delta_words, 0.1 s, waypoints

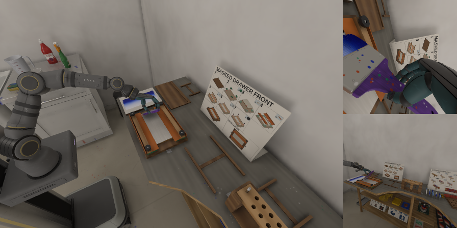R -126 555 586, 33 83 -45, 89 -11 44, 27, tips 14 20 104, 18 59 105, 4 60 105. Base. Camera 703, -4 71 71, 100 5 0

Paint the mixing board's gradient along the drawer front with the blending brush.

R right 1 down 20 near 1 tipaway 0 close 15t503528489i499482494m499491497 B499499500
